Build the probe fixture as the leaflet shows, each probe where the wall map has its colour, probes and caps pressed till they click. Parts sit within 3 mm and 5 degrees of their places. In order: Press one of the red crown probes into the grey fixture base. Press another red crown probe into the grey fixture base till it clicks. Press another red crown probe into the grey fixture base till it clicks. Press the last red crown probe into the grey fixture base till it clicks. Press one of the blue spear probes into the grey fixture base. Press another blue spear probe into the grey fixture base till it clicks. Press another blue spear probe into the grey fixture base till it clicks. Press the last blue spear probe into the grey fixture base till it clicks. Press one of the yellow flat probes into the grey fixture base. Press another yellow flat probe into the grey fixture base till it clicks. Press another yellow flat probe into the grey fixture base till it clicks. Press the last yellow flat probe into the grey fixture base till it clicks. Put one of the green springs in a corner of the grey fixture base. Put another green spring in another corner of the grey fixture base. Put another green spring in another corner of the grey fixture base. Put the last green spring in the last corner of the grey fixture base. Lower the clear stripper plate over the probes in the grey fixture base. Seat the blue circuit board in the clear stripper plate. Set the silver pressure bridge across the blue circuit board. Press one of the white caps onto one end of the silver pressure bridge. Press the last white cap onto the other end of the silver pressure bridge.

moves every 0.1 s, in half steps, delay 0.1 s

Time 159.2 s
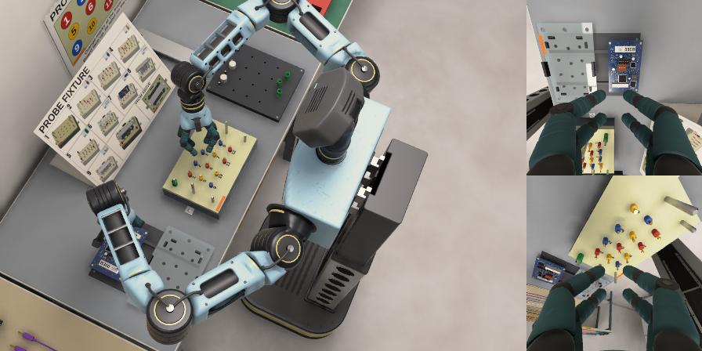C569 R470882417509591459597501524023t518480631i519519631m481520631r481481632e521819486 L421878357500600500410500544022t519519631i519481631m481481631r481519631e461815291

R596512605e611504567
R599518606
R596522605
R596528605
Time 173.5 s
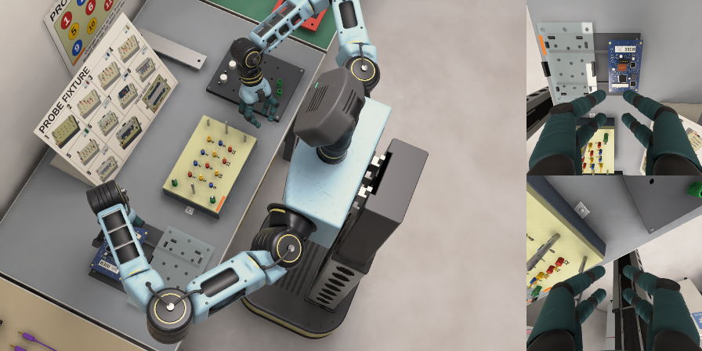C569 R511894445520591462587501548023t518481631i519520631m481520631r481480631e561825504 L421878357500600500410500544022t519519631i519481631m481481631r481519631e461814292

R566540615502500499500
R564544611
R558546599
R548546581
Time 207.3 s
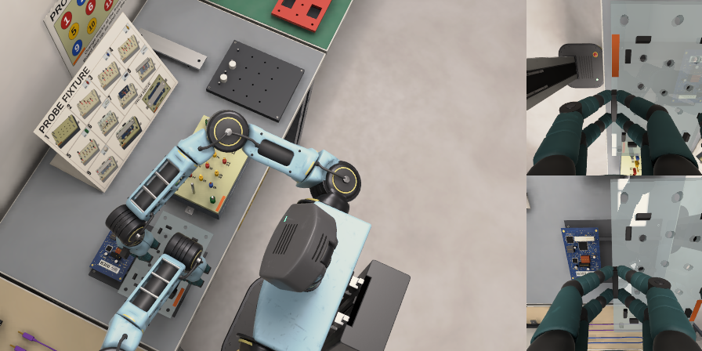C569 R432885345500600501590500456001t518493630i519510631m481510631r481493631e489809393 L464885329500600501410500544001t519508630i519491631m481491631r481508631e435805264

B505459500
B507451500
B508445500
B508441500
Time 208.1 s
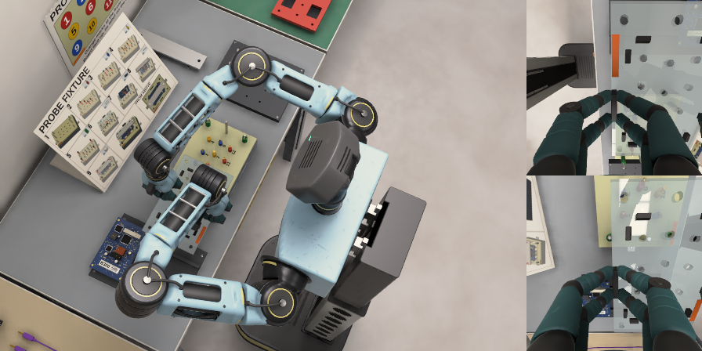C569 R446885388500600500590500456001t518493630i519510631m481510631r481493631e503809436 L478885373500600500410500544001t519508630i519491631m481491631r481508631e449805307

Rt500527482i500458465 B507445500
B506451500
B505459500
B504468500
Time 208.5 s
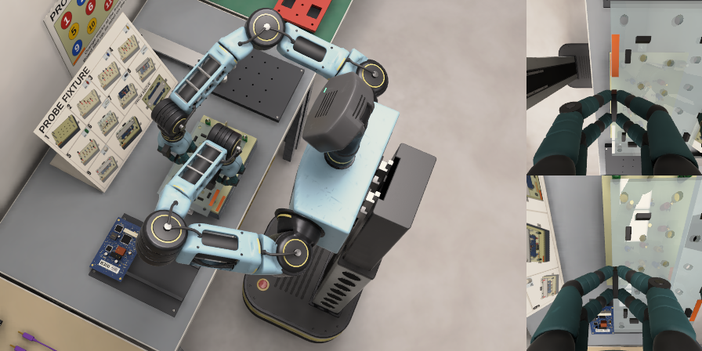C569 R454885413500600500590500456001t518493630i519510631m481510631r481493631e511809459 L486885397500600500410500544001t519508630i519491631m481491631r481508631e457805331

Li500541464m500540465 B503479500
B502489500
hold
hold
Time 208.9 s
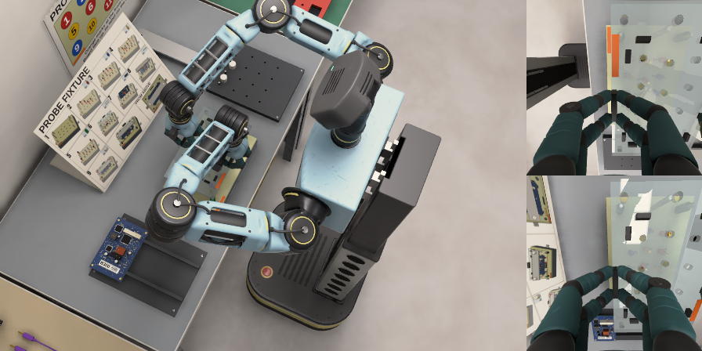C569 R457885423500600500590500456001t518493630i519510631m481510631r481493631e514809469 L489885407500600500410500544001t519508630i519491631m481492631r481508631e460805340

R503498496
hold
hold
R506500508 L506500508
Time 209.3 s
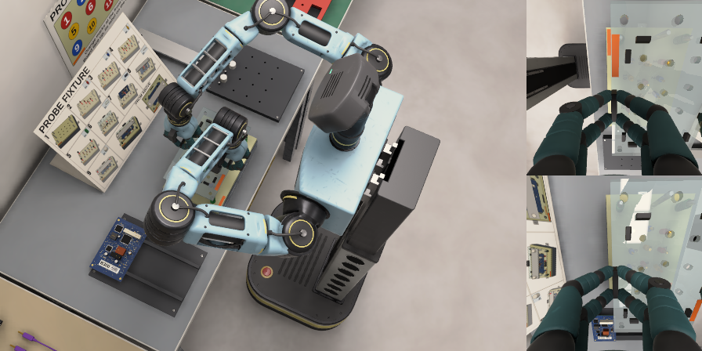C569 R457885421500600500590500456001t518493630i519510631m481510631r481493631e514809469 L489885406500600500410500544001t519508630i519491631m481492631r481508631e460805340

R509502509 L509502509
R510506511 L509506509
R509508509 L508508507
R507510506 L505508506
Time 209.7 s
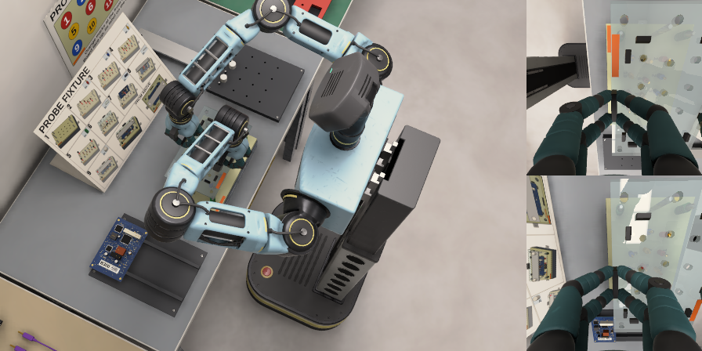C569 R458885423500600500590500456001t518493630i519510631m481510631r481493631e514809470 L490885407500600500410500544001t519508630i519491631m481492631r481508631e460805342

R504508503 L504508503
R503508501 L503508501t500473483
R502508499 L502508499
R504510498 L504510498
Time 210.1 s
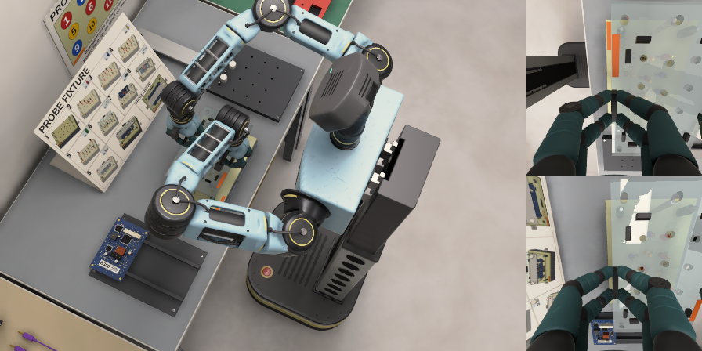C569 R458887424500600500590500456001t518493630i519510631m481510631r481493631e514809471 L490887408500600500410500544001t519508630i519491631m481492631r481508631e460806343

R504510498 L504510498
hold
R504504503
hold
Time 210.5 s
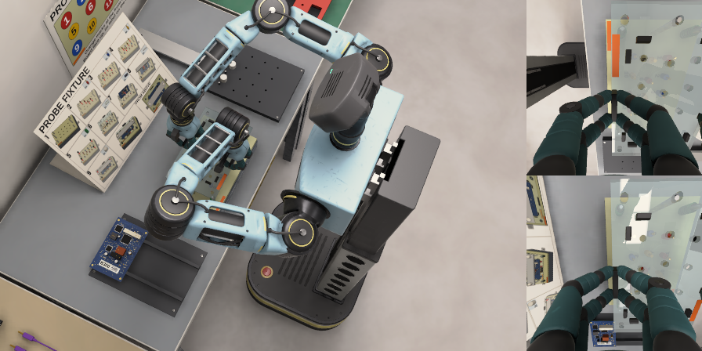C569 R458889423500600500590500456001t518493630i519510631m481510631r481493631e514810471 L490889408500600500410500544001t519508630i519491631m481492631r481509631e459807344

hold
R504508503 L504508503
R504516503 L504516503
R504524503 L504524503
R504528503 L504528503
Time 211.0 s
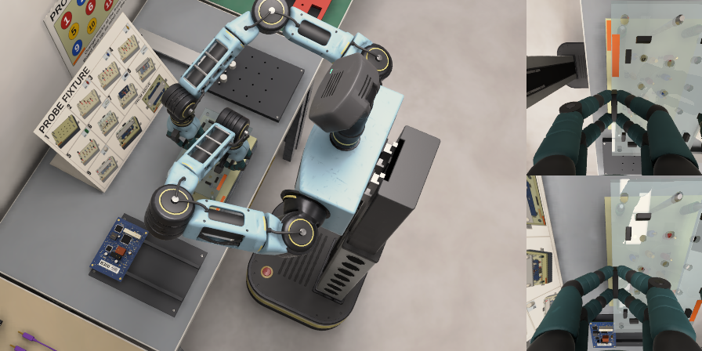C569 R458890423500600500590500456001t518493630i519510631m481510631r481493631e514811471 L490890408500600500410500544001t519508630i519491631m481492631r481508631e459807344

R504528503 L504528503
R504526503 L504524503
R505520502 L504518503
R505518502 L504516503
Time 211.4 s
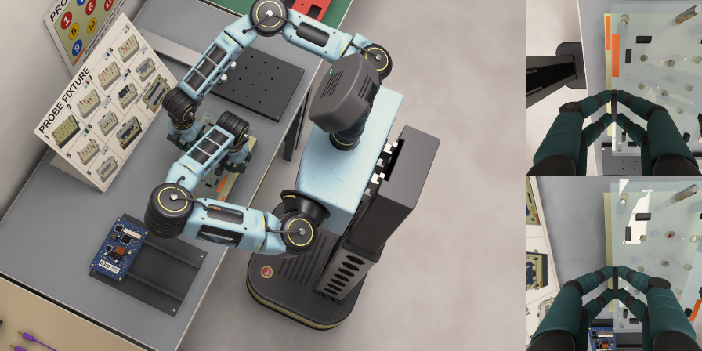C569 R458895423500600500590500456001t518493630i519510631m481510631r481493631e513813470 L490895408500600500410500544001t519508630i519491631m481492631r481509631e459810346

R504514503 L504514503
R504514503 L504514503
R504512503 L504512503
R504512503m500458465 L504510503
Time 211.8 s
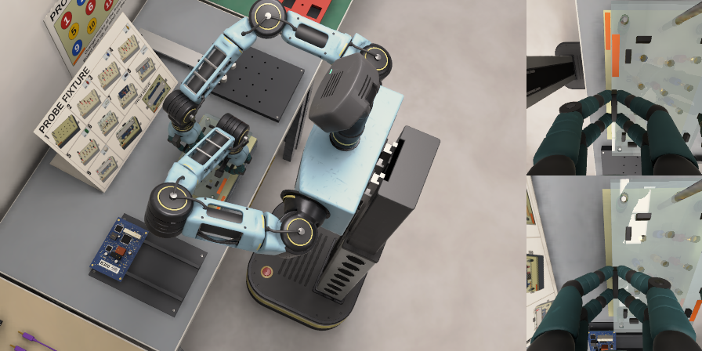C569 R458898423500600500590500456001t518493630i519510631m481510631r481493631e513815470 L490898408500600500410500544001t519508630i519491631m481492631r481509631e458811347

R504510503 L504508503i500541463
L504506503
hold
R505502502
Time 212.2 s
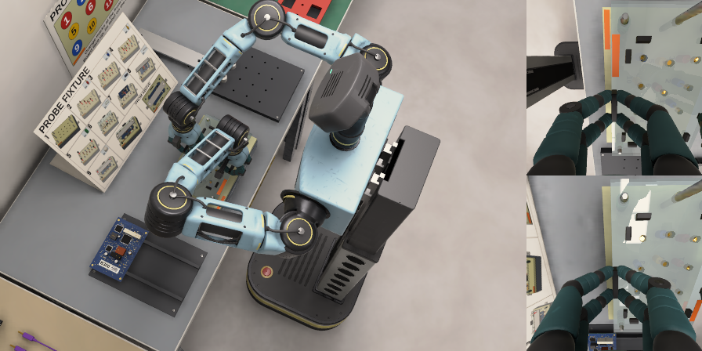C569 R458900423500600500590500456001t518493630i519510631m481510631r481493631e512816470 L490900408500600500410500544001t519508630i519491631m481492631r481509631e458812347

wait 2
Rt500514493i500475486m500475486r500523486 L504502503t500486493i500525485m500524486r500477486
Rt500501500i500501500m500501500r500501500 Lt500501500i500500501m500501500r500501500
Rt500498500i500502500m500502500r500498500 Lt500502500i500498500m500498500r500502500
Rt500496500i500504500m500504500r500496500 Lt500504500i500496500m500496500r500504500
Rt500489500i500510500m500510500r500489500 Lt500510500i500489499m500489500r500509500
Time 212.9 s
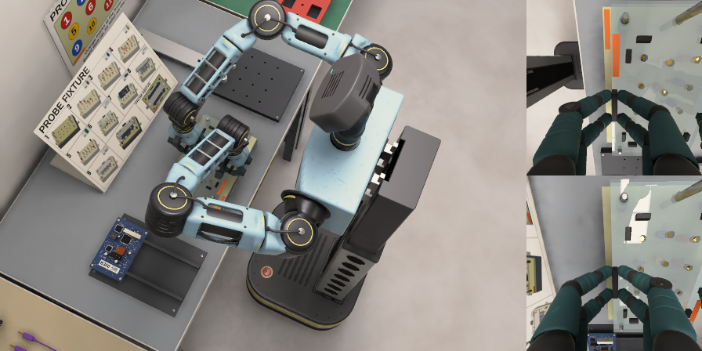C569 R458900423500600500590501456006t518491631i519512631m481512631r481491631e512816470 L490900408500600500410500544006t519511631i519489632m481489631r481511631e458812347

Rt500475499i500523499m500524499r500474498 Lt500524499i500475498m500475499r500524499
Rt500470499i500534499m500533499r500469499 Lt500531500i500467499m500467499r500532500
Rt500478500i500533498m500532498r500477500 Lt500536500i500463500m500463500r500541499
Ri500520498m500514499 Lt500534500i500464500m500465500r500538499
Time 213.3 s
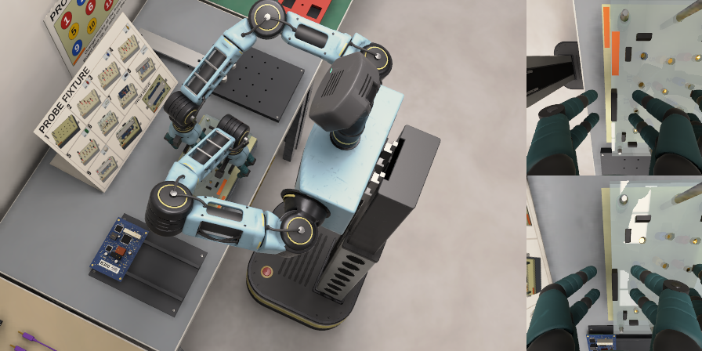C569 R458900424500600500590500456054t518465631i519535631m481536631r481467631e512816470 L490900408500600500410500544056t519537631i519465631m481465631r481534632e458812347

Ri500503500m500502500 Lt500523500m500474500r500526499
Ri500495501m500495501 Lt500513499
Ri500493501
hold
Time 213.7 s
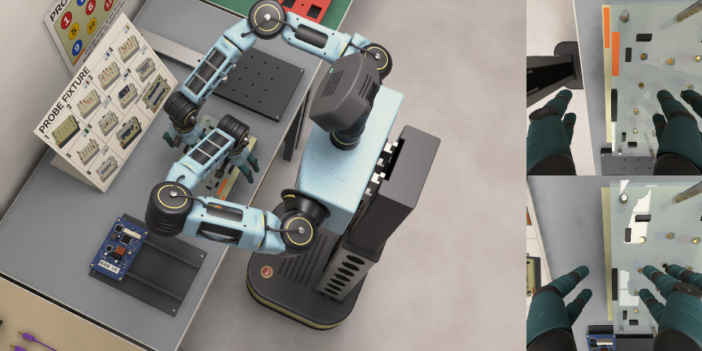C569 R458900424500600500590500456070t518459631i519544631m481543631r481459631e512816470 L490900408500600500410500544112t519565631i519435631m481435632r481565631e458812347

hold
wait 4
R502494499 L502494499
R502484499 L504484498
R506474508 L495476494
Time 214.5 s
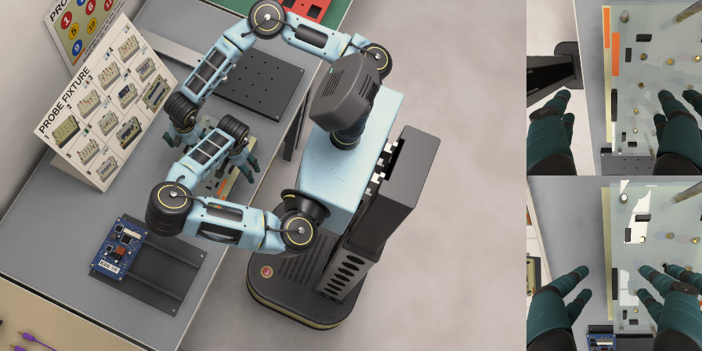C569 R458900424500600500590500456067t518459631i519541631m481541631r481459631e512816470 L490900408500600500410500544112t519566631i519434631m481434631r481566631e458812347

R515466522 L479474483
R524462542 L459476471
R535462559 L443484459
R541466572 L429490449
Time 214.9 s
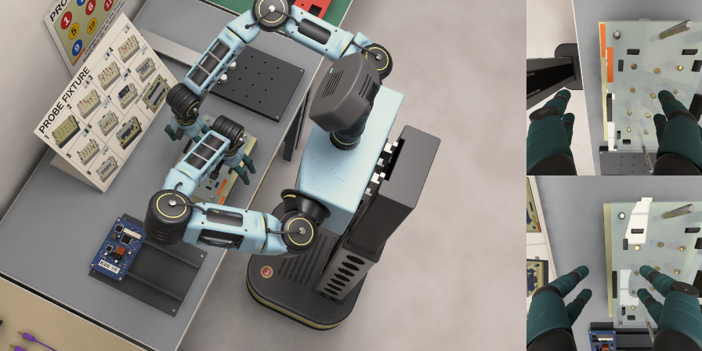C569 R460894428499600500590501456067t518459631i519541631m481541631r481459631e515813473 L486896405500600501410500544112t519566631i519434631m481434631r481566631e458810342

R545468581 L423496446e504500420
R547470584 L420498443e509502425
R550474587 L420502443
R550476587 L420504443
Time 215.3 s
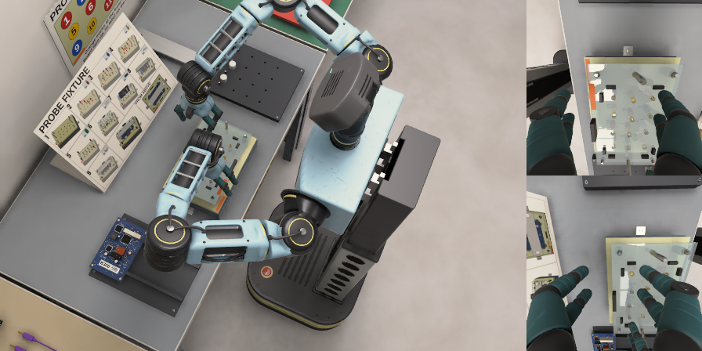C569 R467889441499600500590501456067t518459631i519541631m481541631r481459631e523808485 L473895396500600501410500544112t519566631i519434631m481434631r481566631e459810328

R550476587 L419506441
R548478588 L419506441
R549478590e570492549 L419508441
R551480589e572494545 L420510443
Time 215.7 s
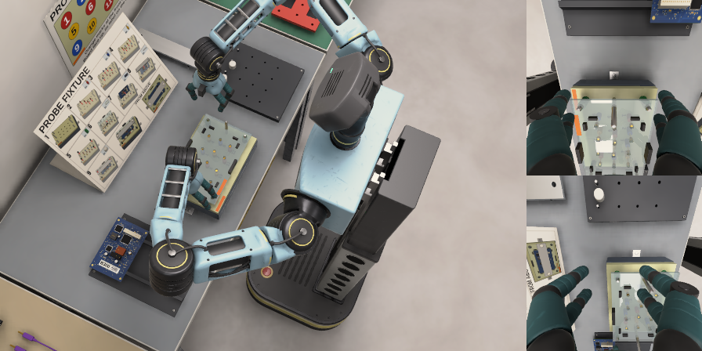C569 R475885456499600500590501456067t518459631i519541631m481541631r481459631e535806495 L459896386501600501410500544112t519566631i519434631m481434631r481566631e461813316

R551480589e575496542 L420512443
R551480589 L420514443e512528461
R550482587 L420514443
R547482584 L419514441
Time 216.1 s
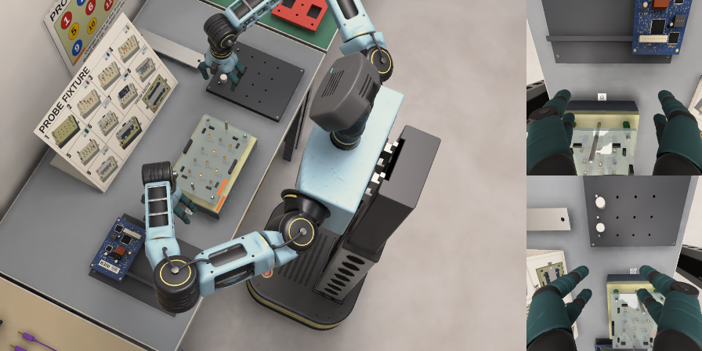C569 R483882471499600500590501456067t518459631i519541631m481541631r481459631e548805503 L445898377501600501410500544112t519566631i519434631m481434631r481566631e464816308

R544484579 L419516441
R540486570 L422518442
R535490561501498497500e549524519 L422522442
R528490549e538526515 L422524444
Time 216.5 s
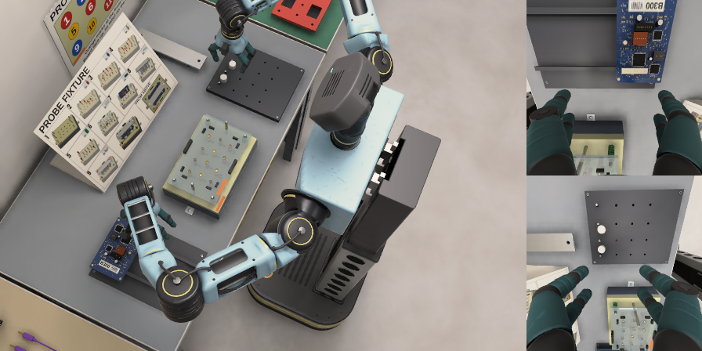C569 R490879483499600500590501456067t518459631i519541631m481541631r481459631e560807508 L431901367501600500410501544112t519566631i519434631m481434631r481566631e465820304

R522494538 L422528444
R515496526 L425530449
L433534452
R504498505 L444536460
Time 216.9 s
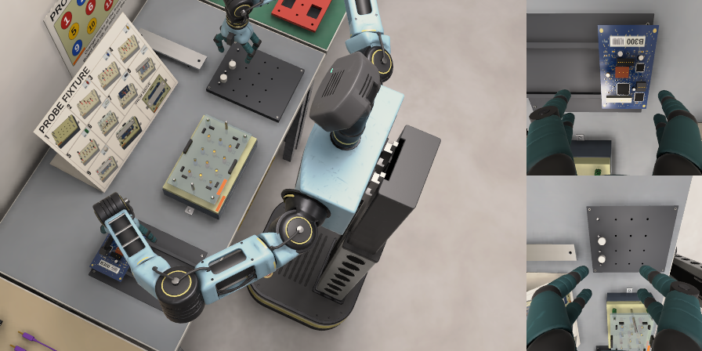C569 R493878489500600500590500457067t518459631i519541631m481541631r481459631e566811510 L418906358501600500410501544112t519566631i519434631m481434631r481566631e465822304

L457538470499502503500
L473536480
L486532489
L496522495
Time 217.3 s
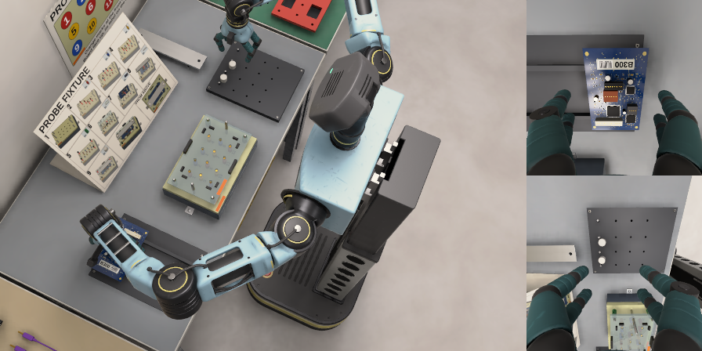C569 R493878490500600500590500457067t518459631i519541631m481541631r481459631e567811510 L411912353501600500410501545112t519566631i519434631m481434631r481566631e463826306

hold
L503504501
hold
hold
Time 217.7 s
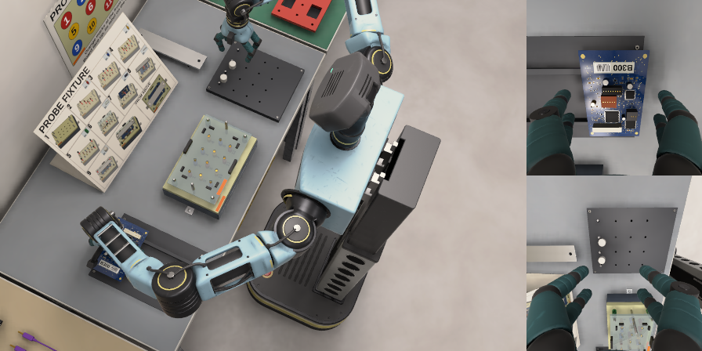C569 R493878490500600500590500457067t518459631i519541631m481541631r481459631e567811510 L410915353500600500410500545112t519566631i519434631m481434631r481566631e463827307

hold
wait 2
L504514505500498500500
L506528508
L506538508
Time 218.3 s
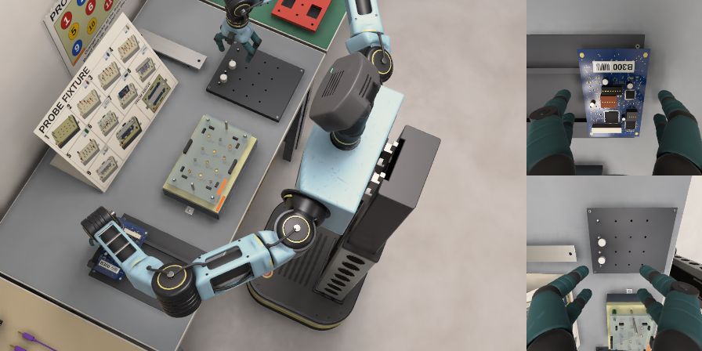C569 R493878490500600500590500457067t518459631i519541631m481541631r481459631e566811510 L411916353500600500410500544112t519566631i519434631m481434631r481566631e463827307

L504538505
L503528501
hold
hold
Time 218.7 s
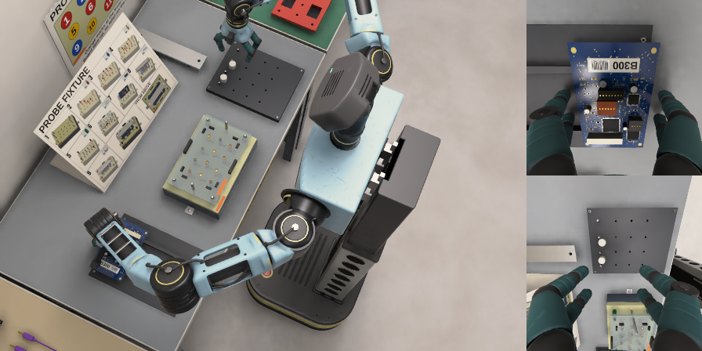C569 R493878490500600500590500457067t518459631i519541631m481541631r481459631e566811510 L411922354500600500410501544112t519566631i519434631m481434631r481566631e462830310

hold
hold
Lt500488500i500512500m500512499r500488500
Lt500496501i500506502m500505501r500494502
Lt500496500i500504500m500503499r500496500
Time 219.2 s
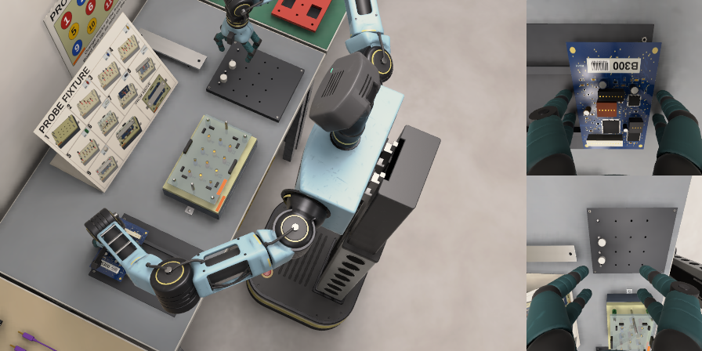C569 R493878490500600500590500457067t518459631i519541631m481541631r481459631e567811510 L411922354500600500410500544105t519561631i519439631m481438632r481561631e462830310

Lt500496499i500503499m500503499r500496499
Lt500496499i500502499m500503499r500497499
Lt500496500i500503500m500504500r500496500
Li500501500m500501500r500499500
Lt500495501i500507501m500506501r500494501
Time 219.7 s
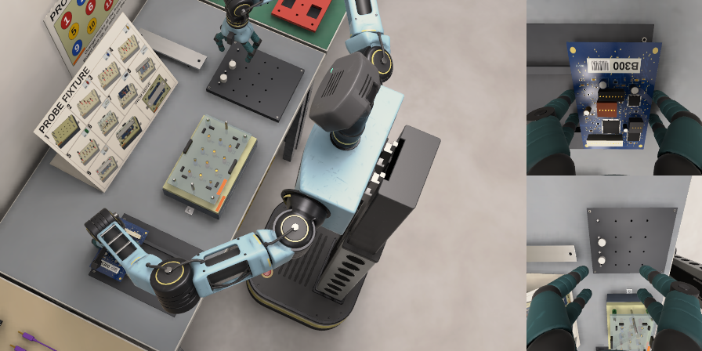C569 R493878490500600500590500457067t518459631i519541631m481541631r481459631e567811510 L411922354500600500410500544097t519556631i519443631m481443631r481556631e462830310

Lt500491501i500513502m500512502r500488502
Lt500489501i500516502m500515502r500485502
L503488501
L503472501e502482495
L507446506m500515503e505472491
L517418512t500492502
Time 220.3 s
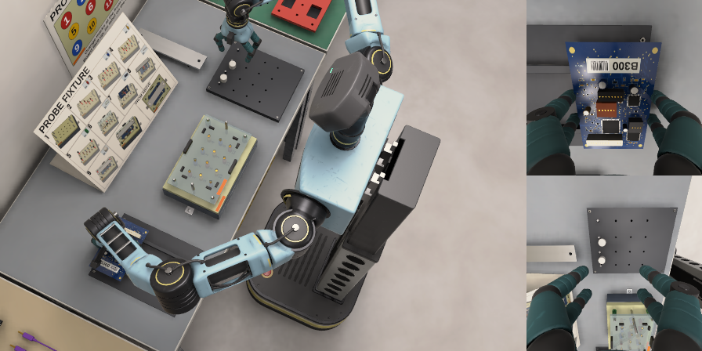C569 R493878490500600500590500457067t518459631i519541631m481541631r481459631e567811510 L411920354500600500410500544095t519554631i519443631m481443631r481555631e462829309

L533400527
L550396545
L567402561
L580414575
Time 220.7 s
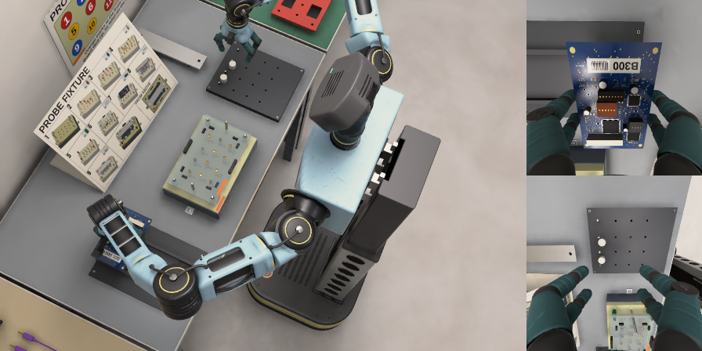C569 R493878490500600500590500457067t518459631i519541631m481541631r481459631e566811510 L416904359499600500410499544095t519555631i519444631m481444632r481555631e464823306

L589430584
L596442590e491466528
L599452592
L602460593
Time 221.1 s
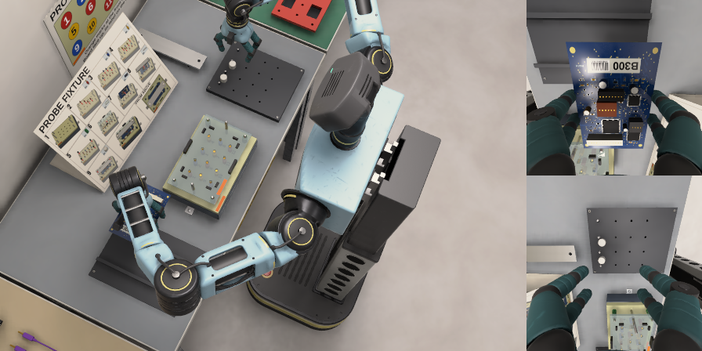C569 R493878490500600500590500457067t518459631i519541631m481541631r481459631e566811510 L431893373499600500410499544095t519555632i519444631m481444632r481555631e464817307

L605468594
L605476596
L606482598
L606488598e482478588
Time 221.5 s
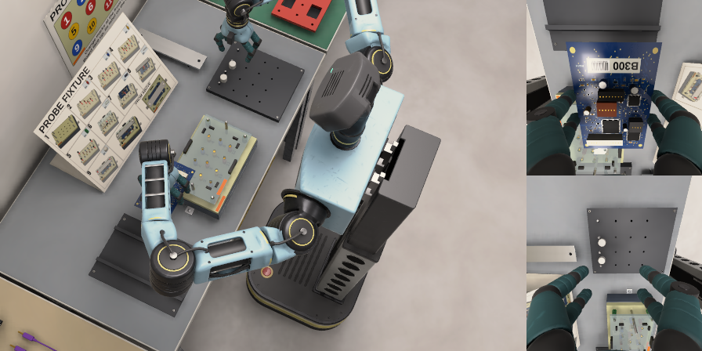C569 R493878490500600500590500457067t518459631i519541631m481541631r481459631e566811510 L447888389499600499410500544095t519555632i519444631m481444632r481555631e461813315

L606496598e485480600
L605502596
L598514591
L586524579
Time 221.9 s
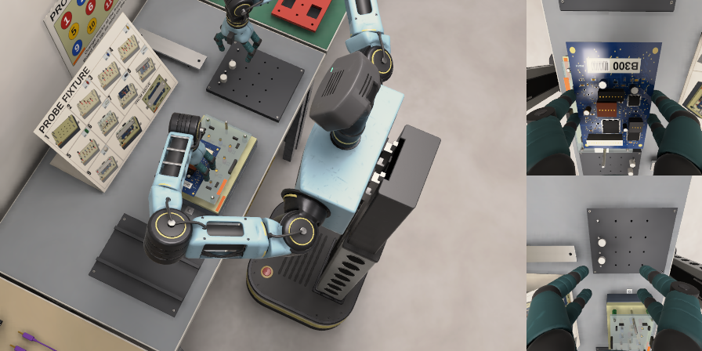C569 R493878490500600500590500457067t518459631i519541631m481541631r481459631e566811510 L464887406499600499410500544095t519555632i519444631m481444632r481555631e459809331

L565534558
L540540534
L519534513
L508522503
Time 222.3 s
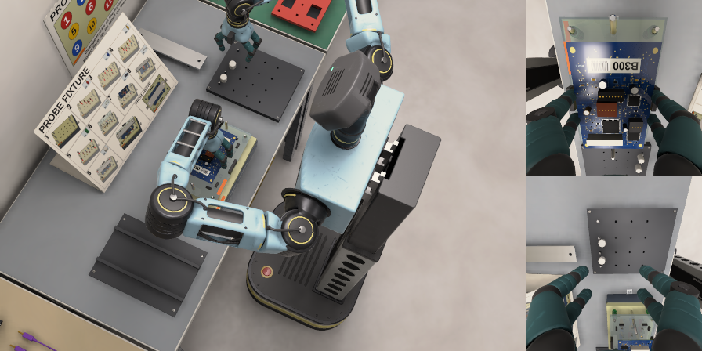C569 R494878490500600500590500457067t518459631i519541631m481541631r481459631e566811510 L474893415500600499410500544095t519555632i519444631m481444632r481555631e458811345

hold
Lt500491501i500516503m500514502
hold
hold
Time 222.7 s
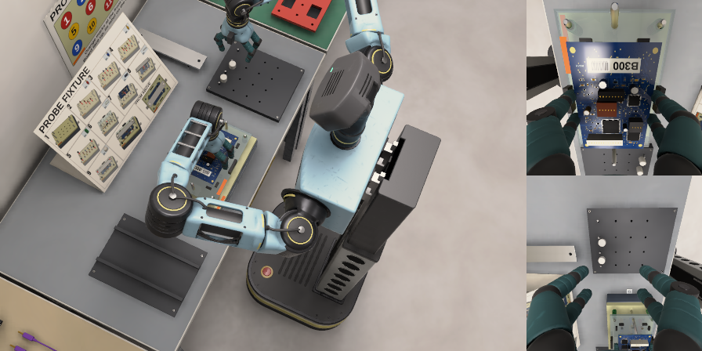C569 R494878490500600500590500457067t518459631i519541631m481541631r481459631e566811510 L474895416500600500410500544095t519555631i519444631m481444632r481555631e458813346

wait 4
L500498496
L499498494
hold
hold
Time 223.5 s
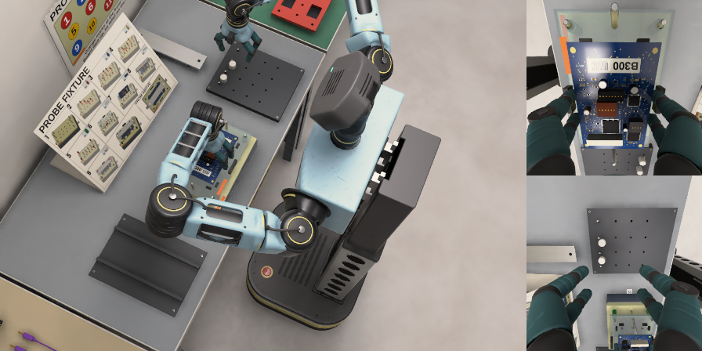C569 R494878490500600500590500457067t518459631i519541631m481541631r481459631e566811510 L474895416500600500410500544095t519555631i519444632m481444632r481555631e458813346

L501498497
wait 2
L502508499
L502518499
L502526499
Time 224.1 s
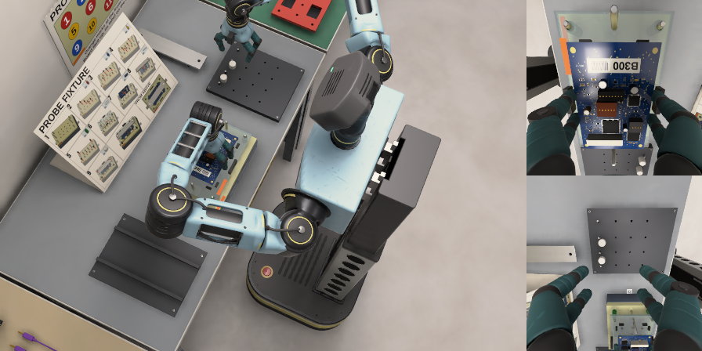C569 R494878490500600500590500457067t518459631i519541631m481541631r481459631e566811510 L474895415500600500410500544095t519555631i519444632m481444632r481555631e458813346

L501526497
L501520497
L501514497
L501508497
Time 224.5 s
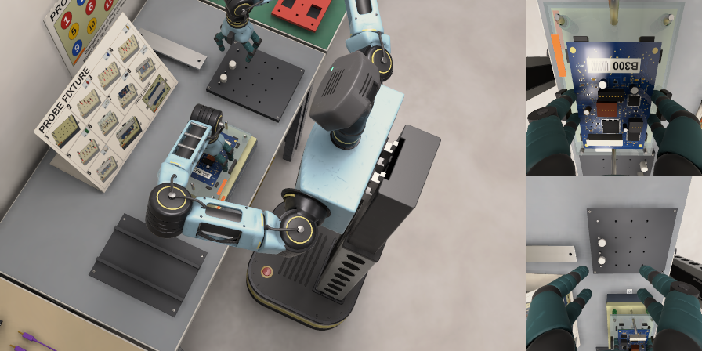C569 R493878490500600500590500457067t518459631i519541631m481541631r481459631e566811510 L474900416500600500410500544095t519555631i519444632m481444632r481555631e458815347

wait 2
Lt500493501i500512502m500510502r500490502
Lt500498501i500504501m500503501r500497501
Lt500501500i500499500m500499500r500501500
Lt500503500i500497500m500497500r500503500
hold
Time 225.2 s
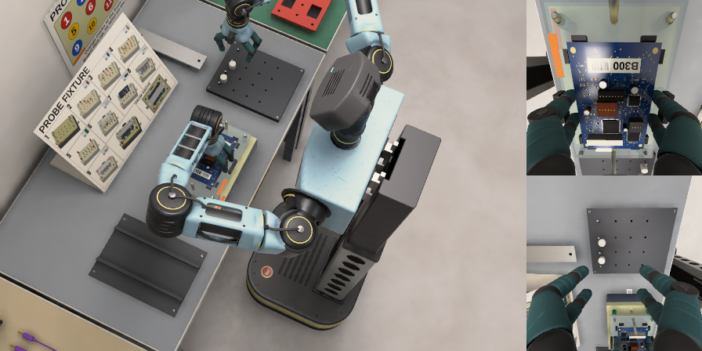C569 R494878490500600500590500457067t518459631i519541631m481541631r481459631e566811510 L474900416500600500410500544097t519556631i519443632m481443632r481556631e458815347

L501500497
hold
Lt500501500i500499500m500498500r500501500
L501500497i500499500
Lr500501500
L501498497i500499500
L501492497i500499500
L501480497
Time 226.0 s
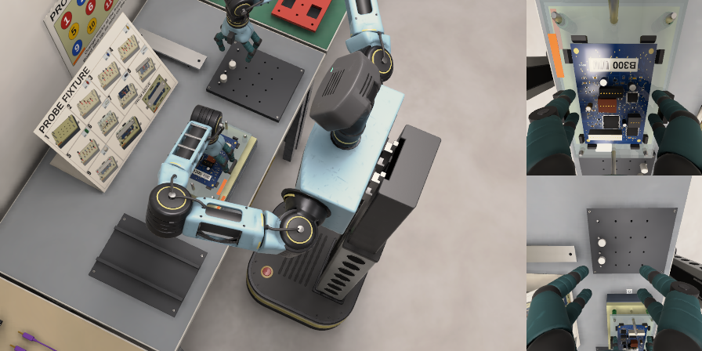C569 R494878490500600500590500457067t518459631i519541631m481541631r481459631e566811510 L474900416500600500410500544102t519558631i519440632m481440632r481558632e458815347

L501462497
L501444497
L502430499t500502500i500501500r500502500
L502426499m500501500e508464489
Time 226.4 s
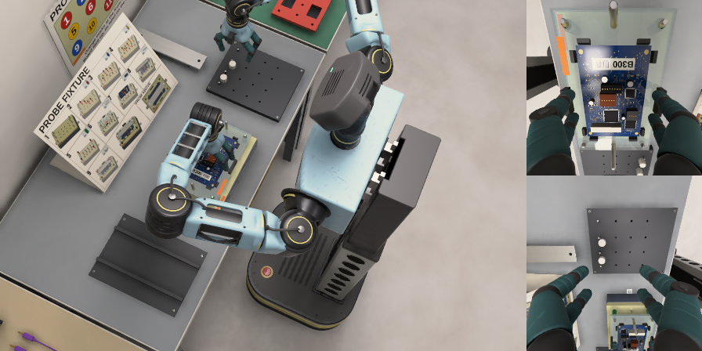C569 R494878490500600500590500457067t518459631i519541631m481541631r481459631e566811510 L474895415500600500410500544103t519558631i519440632m481440632r481559632e458813346

L501446497m500501500
L501470497i500500499m500501499
Lm500500499
L501496497
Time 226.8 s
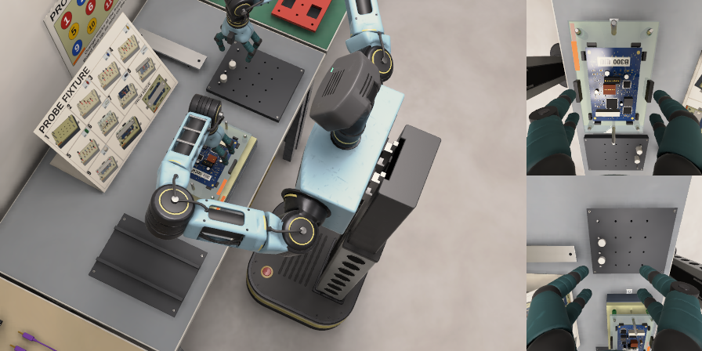C569 R494878490500600500590500457067t518459631i519541631m481541631r481459631e566811510 L474886416500600500410500544103t519560631i519441632m481441632r481560632e459808344

hold
hold
hold
B501498505
B503491518
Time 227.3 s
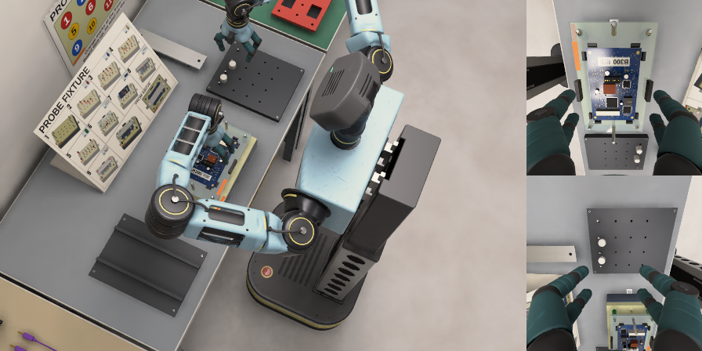C569 R493878490500600500590500457067t518459631i519541631m481541631r481459631e566811510 L474885415500600500410500544103t519560631i519440631m481440631r481560632e459808344

B506482535
B509475550
B511472558
B511472559
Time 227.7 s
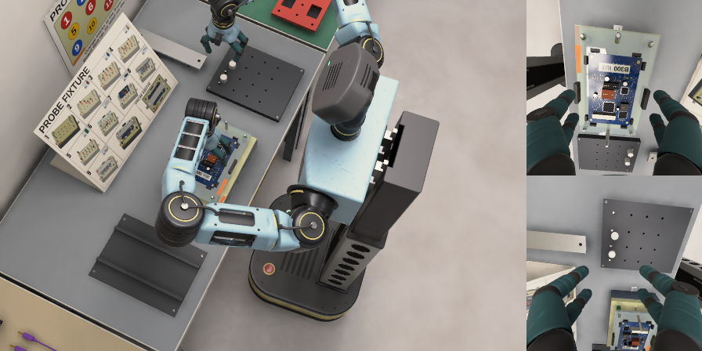C569 R482878489500600500595500468067t518459631i519541631m481541631r481459631e555811517 L471885413500600500405500533103t519560631i519440631m481440631r481560632e464808341

B510474553
B507480541
B504489523
hold
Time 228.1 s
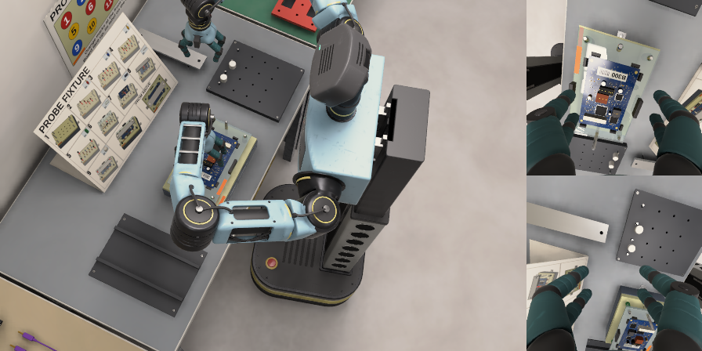C569 R468879488500600500598500482067t518459631i519541631m481541631r481459631e534811525 L468885411500600500402500519103t519560631i519440631m481440631r481560632e473808337

hold
hold
hold
hold
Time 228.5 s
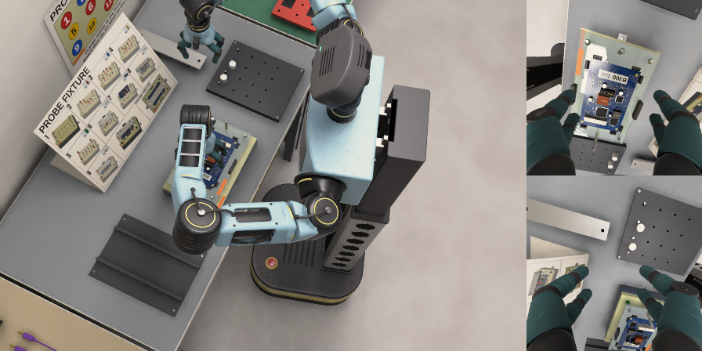C569 R468878486500600500598500482067t518459631i519541631m481541631r481459631e532811526 L469885409500600500402500518103t519560631i519440631m481440631r481560632e473808337

hold
hold
hold
R504502499500494500500 L497498482500502500500
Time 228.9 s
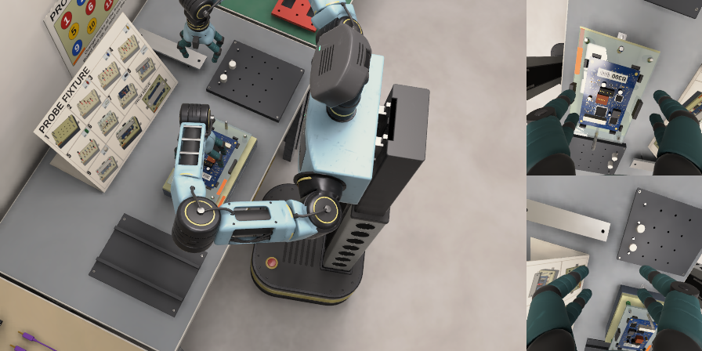C569 R468878487500600500598500482067t518459631i519541631m481541631r481459631e533811526 L468885410500600500402500518103t519560631i519440631m481440631r481560632e473808337

R505508503500486500500 L488496466500504500500
R503516508500476500500 L475492441500506500500
R502522512500466500500 L467490418500510500500
R499526516500460500500 L460488397500512500500
